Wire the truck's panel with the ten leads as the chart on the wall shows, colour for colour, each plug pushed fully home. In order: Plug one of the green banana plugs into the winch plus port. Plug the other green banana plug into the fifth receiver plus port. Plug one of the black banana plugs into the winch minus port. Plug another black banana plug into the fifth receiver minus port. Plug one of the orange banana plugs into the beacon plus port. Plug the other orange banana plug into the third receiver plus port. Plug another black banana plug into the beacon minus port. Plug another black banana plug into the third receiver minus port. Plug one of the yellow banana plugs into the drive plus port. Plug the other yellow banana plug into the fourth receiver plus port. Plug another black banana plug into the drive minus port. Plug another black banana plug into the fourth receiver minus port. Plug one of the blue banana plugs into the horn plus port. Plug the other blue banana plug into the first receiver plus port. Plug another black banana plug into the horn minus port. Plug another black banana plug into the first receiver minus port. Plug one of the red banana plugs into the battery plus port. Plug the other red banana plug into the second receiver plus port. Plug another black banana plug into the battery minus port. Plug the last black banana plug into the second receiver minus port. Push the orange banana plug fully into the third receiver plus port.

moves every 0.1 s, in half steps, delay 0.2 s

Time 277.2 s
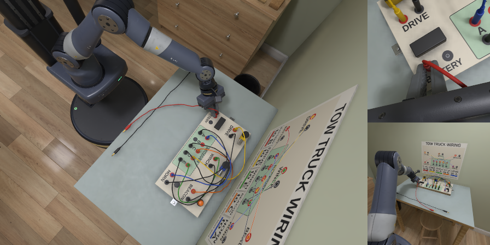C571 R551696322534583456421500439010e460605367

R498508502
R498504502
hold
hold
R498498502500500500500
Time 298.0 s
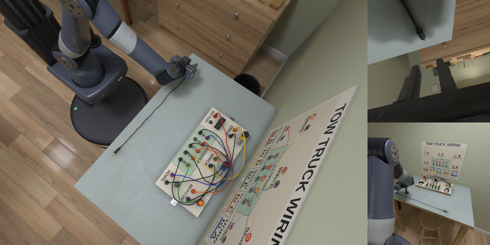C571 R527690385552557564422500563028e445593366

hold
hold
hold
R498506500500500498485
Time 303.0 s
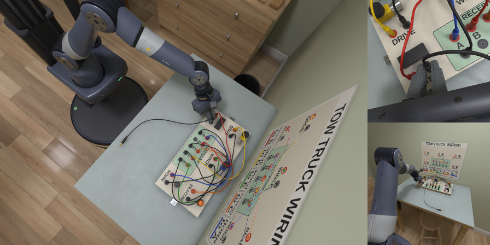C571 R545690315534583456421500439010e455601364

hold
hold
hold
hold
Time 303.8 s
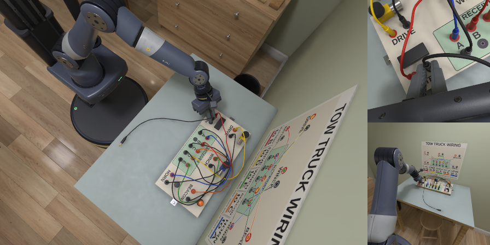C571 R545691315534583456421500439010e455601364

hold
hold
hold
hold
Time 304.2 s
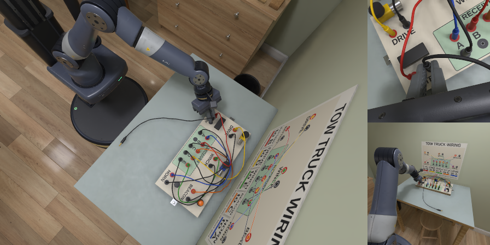C571 R545691315534583456421500439010e455601364

hold
hold
hold
hold
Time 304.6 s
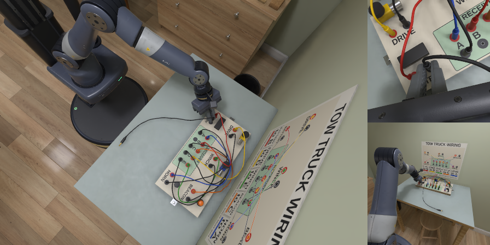C571 R545691315534583456421500439010e455601364

hold
hold
R498500502
R497502504
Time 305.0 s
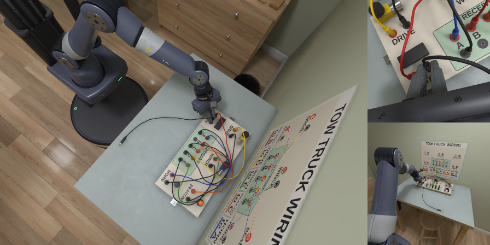C571 R545691315534583456421500439010e455601364

R498504502
R498504500
R498504500
R498506500
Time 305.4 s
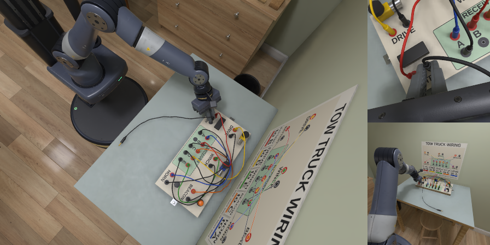C571 R545691315534583456421500439010e455601364

R498508500
R496510501
R496510501
R496510501
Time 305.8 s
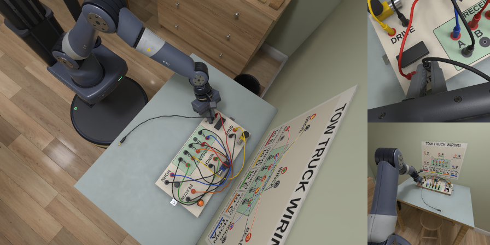C571 R546692315535583456421500439010e456601364

R498496500
hold
hold
hold
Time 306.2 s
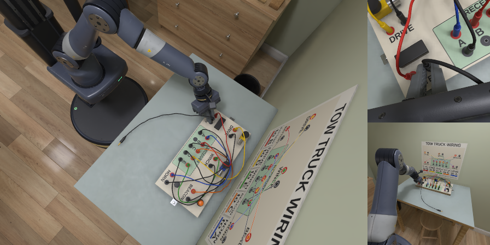C571 R546694315534583456421500439010e456602364

hold
hold
R498498502
R496502501
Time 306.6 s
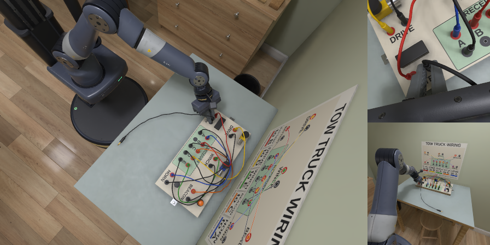C571 R546693315534583456421500439010e456602364

R496508501
R496514501
R496518501502500502500
R496518501504500503500
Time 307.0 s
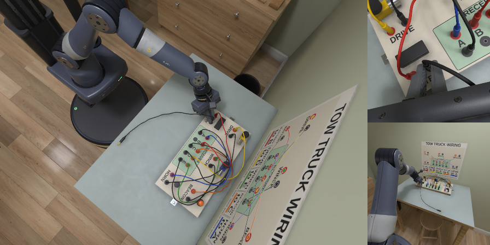C571 R546693315535583456421500439010e456602364

R496522501
R496524501505500505500
R496526501
hold
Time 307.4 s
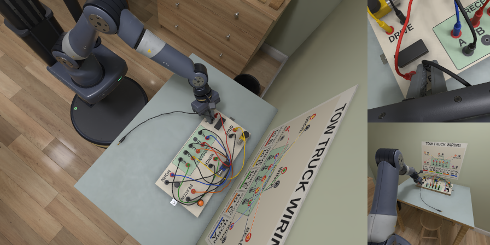C571 R546695315535583456421501439010e456602364

R496518501
R496510499502500502500
R496502499
R496498499500500502500
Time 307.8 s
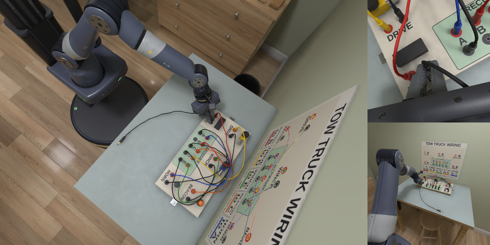C571 R546695315534583456421501439010e457603364

R496494499
hold
hold
hold
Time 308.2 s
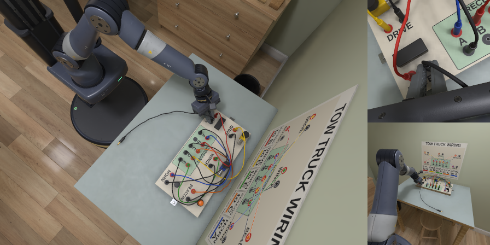C571 R546695315534583456421500439010e457603364

R496496501500500500511
hold
hold
hold
R498496500
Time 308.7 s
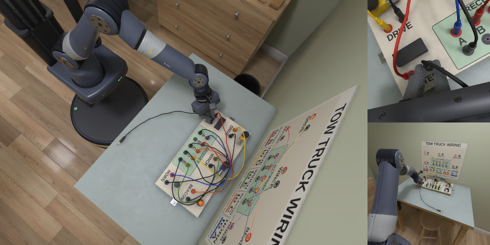C571 R545695315534583456421500439021e457602364

R493484505
R488466512500498502500
R483446522500490512500
R478434527501480524500
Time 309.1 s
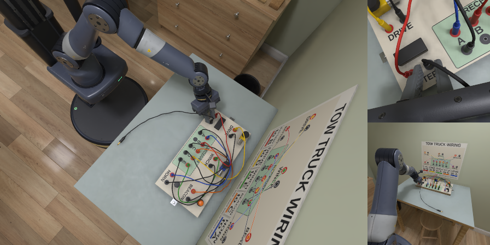C571 R545693316534583456421500439021e456602364

R474426529499472534500
R468422528500468540500
R456428522500466544500
R444440512500464544507
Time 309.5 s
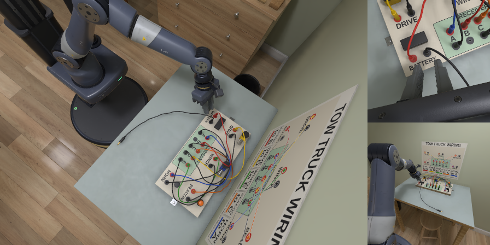C571 R540678322523589461434485427021e451597367

R424458495500464544500
R410472481500466542500
R399486469500470540500
R396494463500472538500
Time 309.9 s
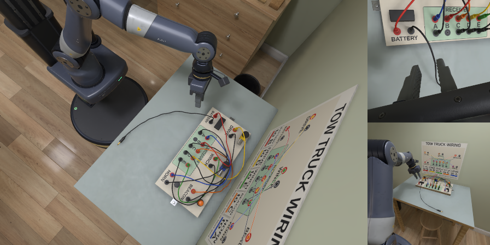C571 R526667323503593464464467413028e446594368

R396498463501472536500
R396498463499474536500
R395500460499474536500
R395500460499472536500
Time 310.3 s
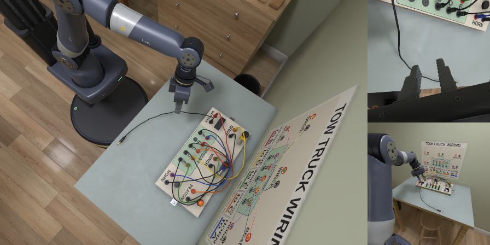C571 R505666316485592463494462408028e438589367

R395500460499472536500
R398500463499474536500
R396500463499472536500
R396500463499472534500
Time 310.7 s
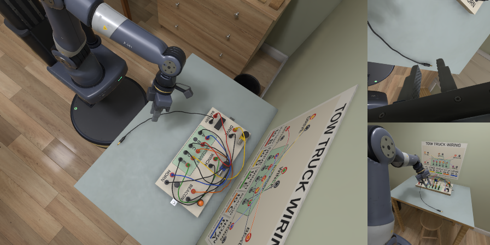C571 R482666308469585458523464410028e430586367

R398504463499472536500
R402512464499470538500
R414532469500468542500
R433554476500466542500
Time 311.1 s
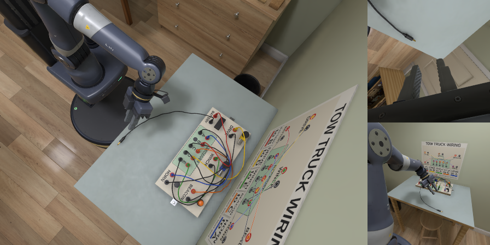C571 R460667300458575450551474418028e422583368

R462576484498468540500
R485586494499472536500
R498582500500480526500
R500570500500488514500
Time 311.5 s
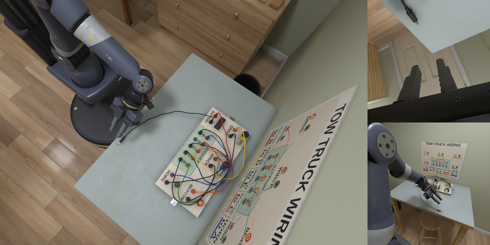C571 R448680296450561438574493433028e425584365

R498552500
R498534500
R498516502
R498504502500500500500
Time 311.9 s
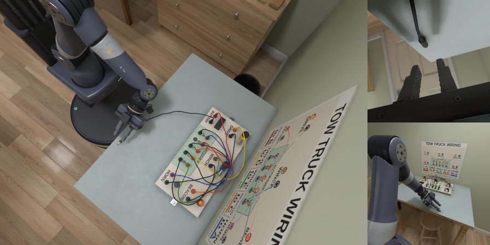C571 R448694296449556435579500439028e437591359

R500500500
hold
R498502500500500500485
R500510500
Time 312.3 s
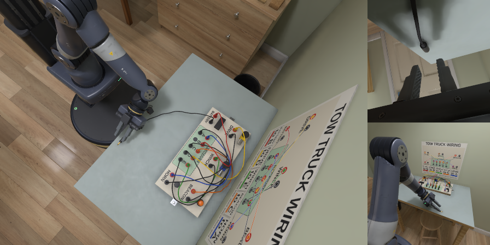C571 R449695296449556435579500439028e438592358

R502520498
R502526498500500498500
R500528500
R498522500
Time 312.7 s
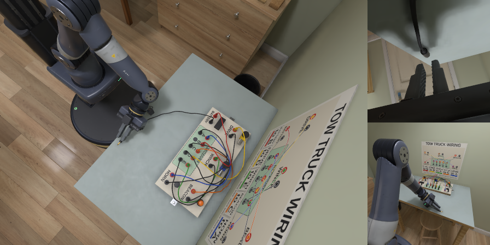C571 R449698295449556434579500439013e440593357

R498516500
R498508500
R500504500
hold
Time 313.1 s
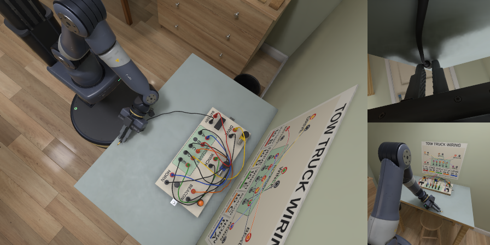C571 R449703295449556435579500439013e444595355

R500500500500500500487
hold
hold
hold
hold
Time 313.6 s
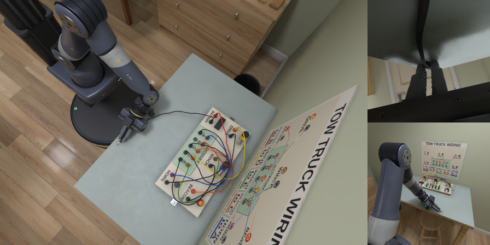C571 R449703295449556434579500439011e444596355

hold
R498482500
R500462500500500498500
R514440498501504492500
R533424495502510486500
R550414493503516478500
